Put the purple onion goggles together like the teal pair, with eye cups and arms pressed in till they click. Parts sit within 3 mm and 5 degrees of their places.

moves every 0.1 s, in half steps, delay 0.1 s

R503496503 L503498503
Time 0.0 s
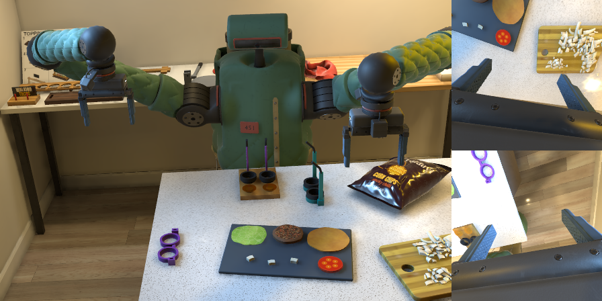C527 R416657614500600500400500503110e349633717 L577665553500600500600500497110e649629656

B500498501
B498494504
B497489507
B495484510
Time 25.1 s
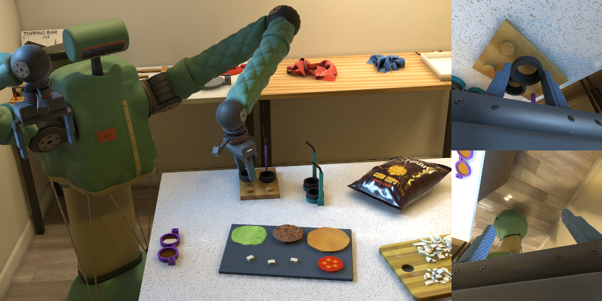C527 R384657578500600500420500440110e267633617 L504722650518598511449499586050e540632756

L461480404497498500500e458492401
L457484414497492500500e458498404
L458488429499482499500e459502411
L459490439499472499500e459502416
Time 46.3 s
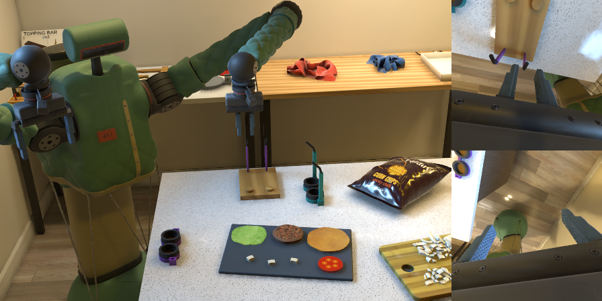C527 R384657578500600500420500440110e267634617 L506697673500600500400500499028e546635793

L497498514
hold
L500498503
hold
L500500503
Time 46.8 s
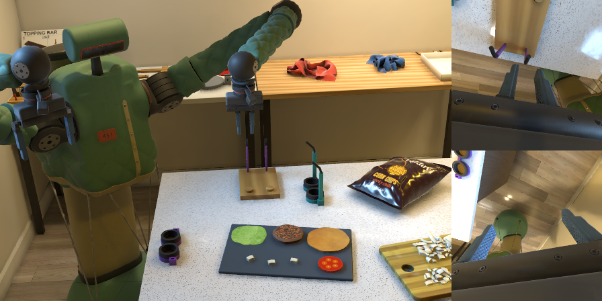C527 R384657578500600500420500439110e267633616 L506697675500600500400500499028e546635794

L503510503
L503526503499502499500
L503550503
L503568503e513524482
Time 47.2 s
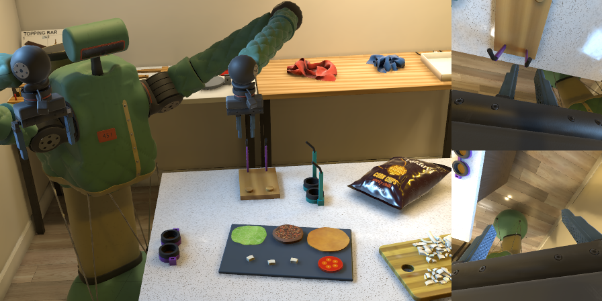C527 R384657578500600500420500440110e267633617 L506703675501600500400501500028e548638794

L501566501e511522480
L500558503e510520482
L499540504
L499522504
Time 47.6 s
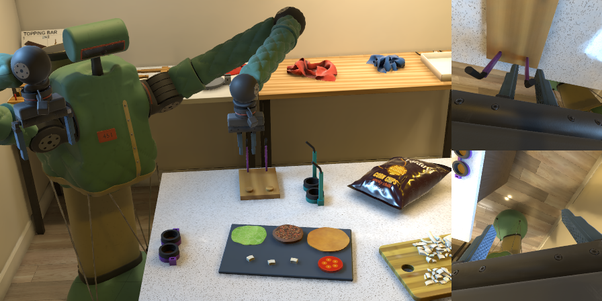C527 R384657578500600500420500440110e267634617 L506716675500600500400500499028e550642792

L500508503
hold
L500498503
L500498503500500500472
hold
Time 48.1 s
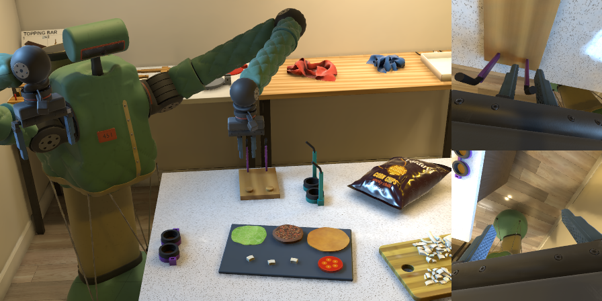C527 R384657578500600500420500440110e267634617 L506718675500600500400500499028e550642792

hold
hold
hold
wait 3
L500480500
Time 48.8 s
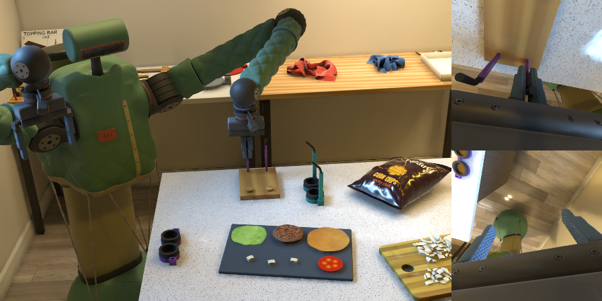C527 R384657578500600500420500440110e267634617 L506718675500600500400500499006e550642792

L499464493
L495454460
L490456425e482468419
L481464407e475466398
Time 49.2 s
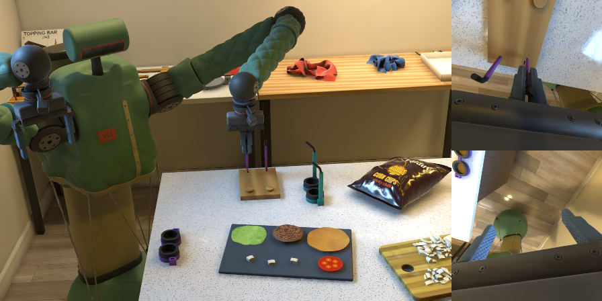C527 R384657578500600500420500440110e267633617 L505709665500600500400500500006e548637783

L471474402e474474394
L465480405499504501500e474482391
L465484416499512501500e475490401
L471488433497524500500
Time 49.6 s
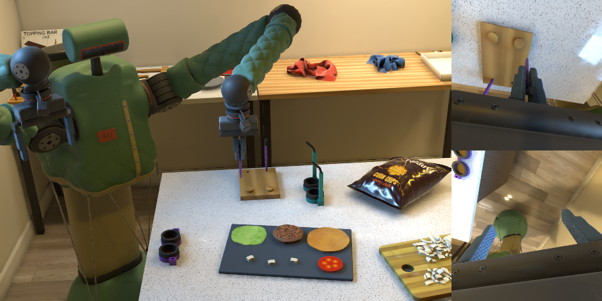C527 R384658578500600500420500439110e267633617 L499705644500600500400500504006e542632762

L475494449497532500500
L476494456499536501500
L476496456500538500500
L473494450500538500500
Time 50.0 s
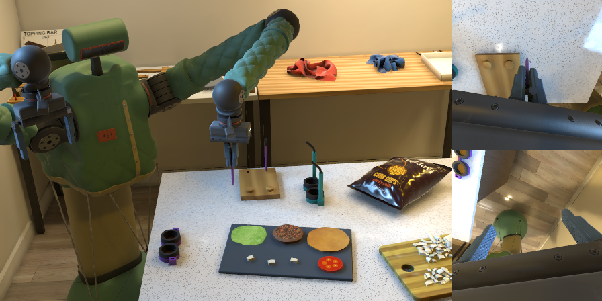C527 R384657578500600500420500440110e267633617 L493704633500600500405500530006e539634750

L469496446500536500500e478512429
L466496443499536499500e473510428
L463496440497536500500e473516425
L462496436499536501500
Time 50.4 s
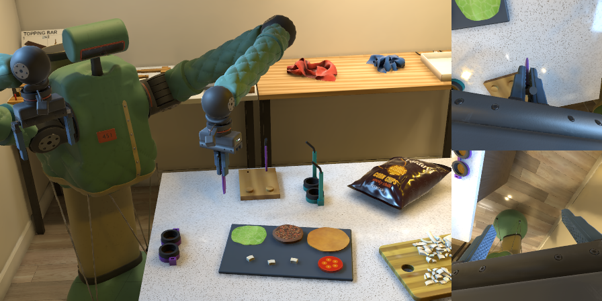C527 R384657578500600500420500440110e267633617 L486704619500600500417500555006e535635736

L458496432500538500500
L456498431500538500500
L456496431497536500500
L456498431497536500500e454524416
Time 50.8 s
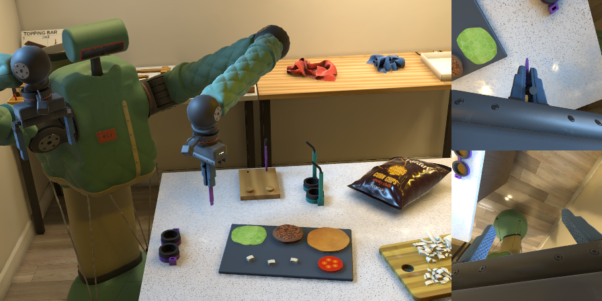C527 R384658578500600500420500440110e268633617 L476704603500600500436500577006e527640720

L455498429500536500500e448524414
L456496431500536500500e448530416
L455496429497536500500e445532419
L456498428497536500500e440534419
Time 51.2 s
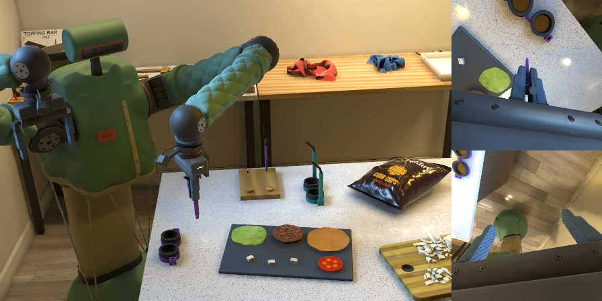C527 R384657578500600500420500440110e268633617 L466704586499600500460499592006e517644703

L458496432500536500500e437534422
L462498439500538500500e441534429
L469500452497536500500
L472502457497532500500
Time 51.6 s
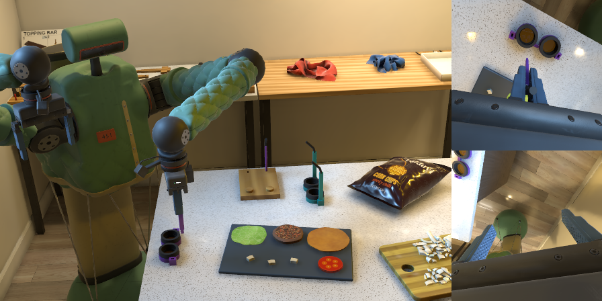C527 R384657578500600500420500440110e268633617 L458704572499600501487499599006e506648691

L475508460500524500500
L479522465500512500500
L483536474
L490532487
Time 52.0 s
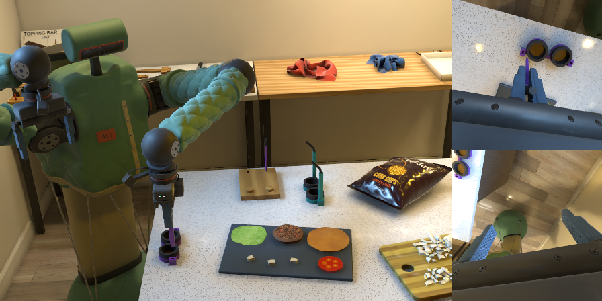C527 R384657578500600500420500440110e268633617 L453709564499600501499499600006e499654683

L497518497
L501506504
L500502506
hold
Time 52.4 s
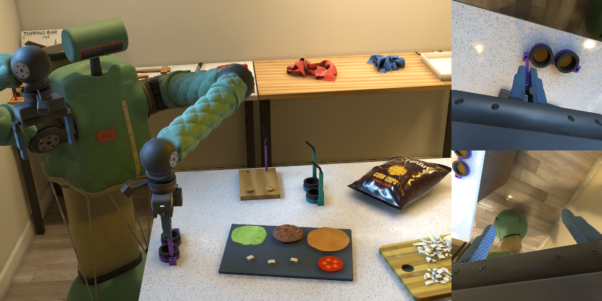C527 R384657578500600500420500440110e268633617 L453713563499600500498500600006e499655682

hold
hold
hold
hold
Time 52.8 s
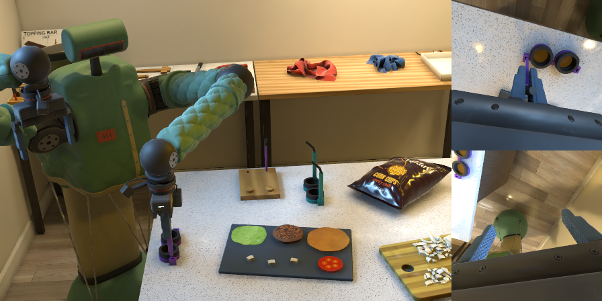C527 R384657578500600500420500440110e268633617 L453713563499600501498499600006e499655682

hold
L501496504
hold
L501496504
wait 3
L500500503
L501504501499502499500
L501506501
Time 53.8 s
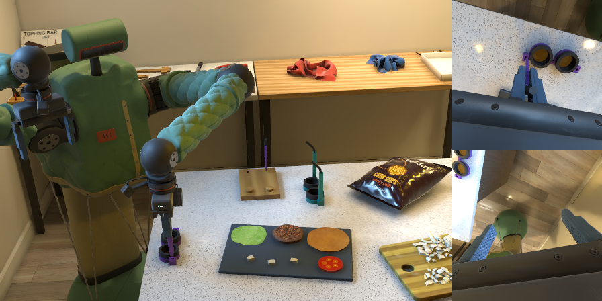C527 R384657578500600500420500440110e268633617 L453713563500600500499500600006e499656682

L501506501
L501506501
L501508504
L500512503
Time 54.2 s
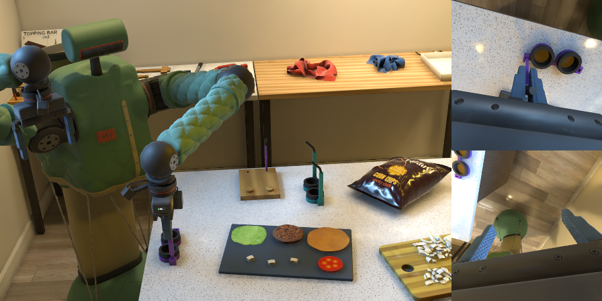C527 R384657578500600500420500440110e268633617 L453714563500600500499500600006e499656682

L500516503
L500498503500500500500
hold
hold
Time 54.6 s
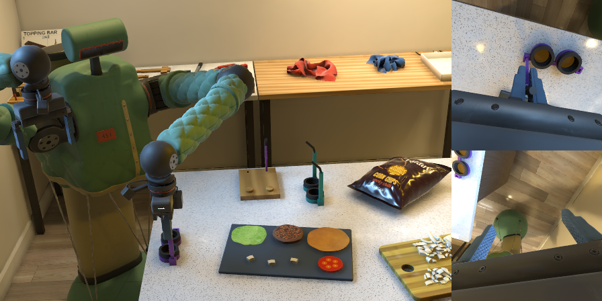C527 R384658578500600500420500439110e268633617 L453714563500600500499500600006e499656682

hold
hold
L501494504
hold
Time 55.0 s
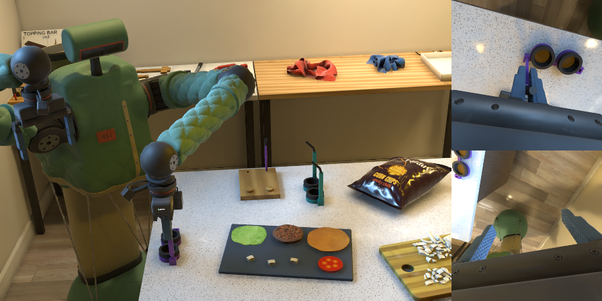C527 R384657578500600500420500440110e268633617 L453714563500600500499500600006e499656682

L501492501
L500488503
L500488503
hold
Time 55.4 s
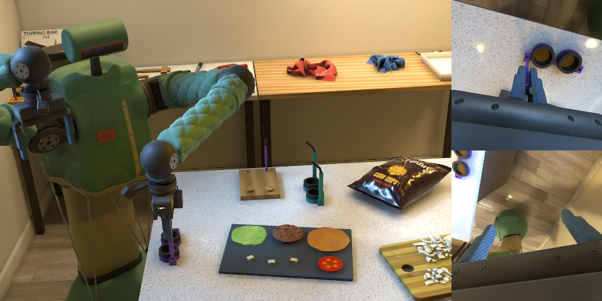C527 R384657578500600500420500440110e268633617 L453713563500600500499500600006e499656682

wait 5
L500498503
hold
hold
hold
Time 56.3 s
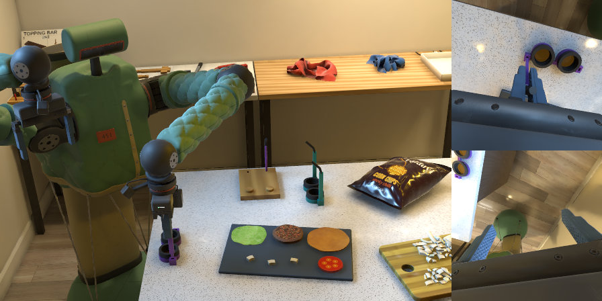C527 R384657578500600500420500440110e268633617 L453713562500600500499500600006e499656682

L500498503
L500500503
L500504506
L500506506501500501500
L500508503
L500508503
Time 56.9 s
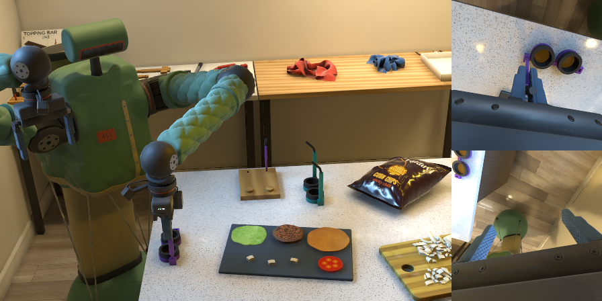C527 R384657578500600500420500440110e268633617 L453715563500600500499500600006e499657682

L500508503
L501506504
L501506504
L500510503
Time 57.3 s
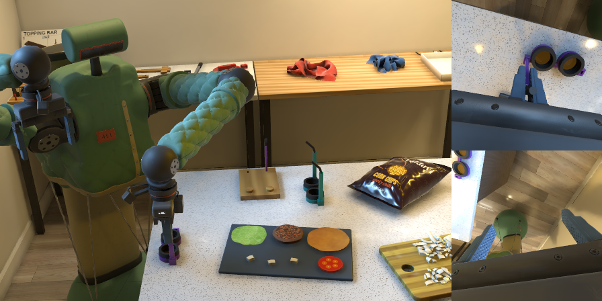C527 R384657578500600500420500440110e268633617 L453717563500600500499500600006e500658682

L500514503500498500500
L500518503
L501498501500500500500
hold
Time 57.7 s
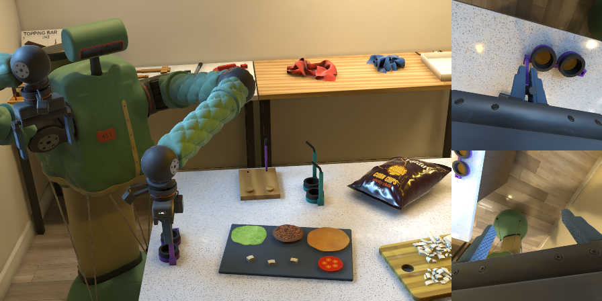C527 R384657578500600500420500439110e268633617 L453717563500600500499500600006e499658681

hold
L500498506
hold
hold
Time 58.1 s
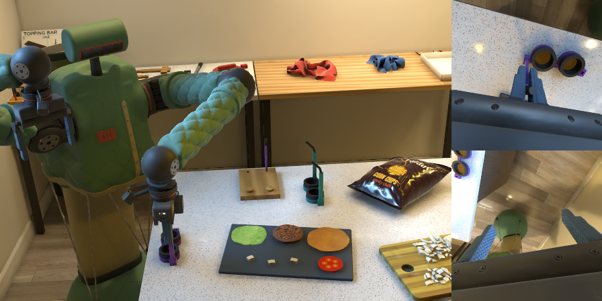C527 R384657578500600500420500440110e268633617 L453717563500600500499500600006e500658682

L500498503501500501522
hold
hold
L500498506
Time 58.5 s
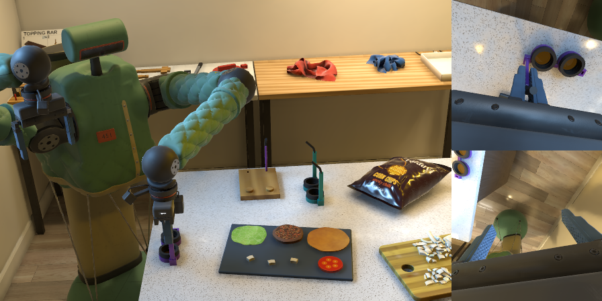C527 R384657578500600500420500440110e268633617 L453718562499600500499500600027e500658681

L500494506
L501480504
L501464504
L514440503
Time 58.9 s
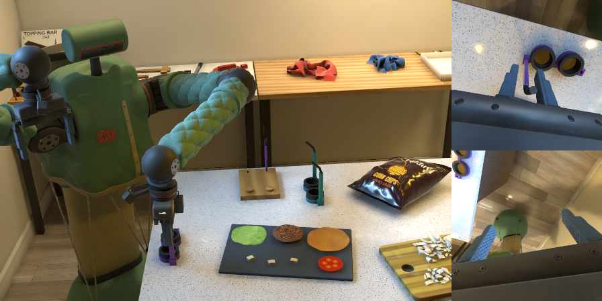C527 R384657578500600500420500440110e268633617 L453715563499600500499500600028e499657682

L533422504
L559430514
L582456526500498500500
L576476537500490500500
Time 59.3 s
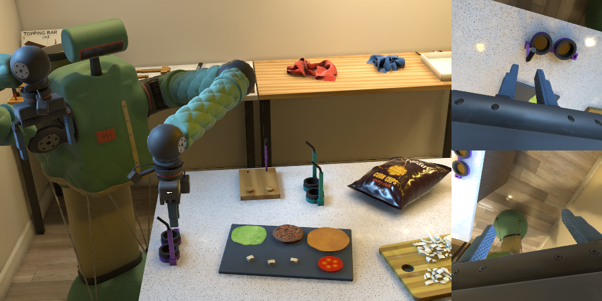C527 R384657578500600500420500439110e268633617 L463702565499600500499500600028e504652687

L555488547500478500500e534494528
L541492552500470500500e534488534
L534490557500466500500
L537492562500464500500
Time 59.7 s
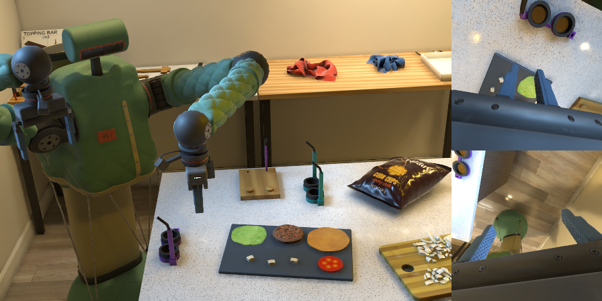C527 R384657578500600500420500440110e267633617 L475699574499600500481500598028e514647698

L544494572500464500500
L546492578500464500500
L545492577500464500500
L542492577501464501500e537488554
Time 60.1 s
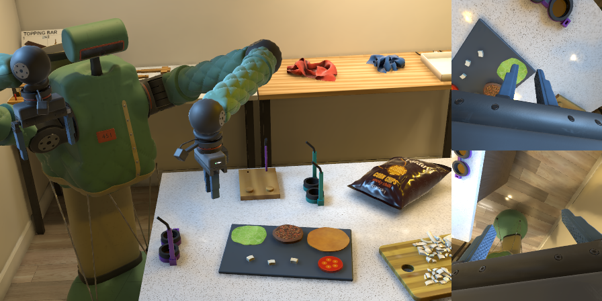C527 R384657578500600500420500440110e267633617 L484698590500600499454501589028e526644714

L541490575501464501500
L542490577500462500500
L545494577501462499500
L545492577500464500500
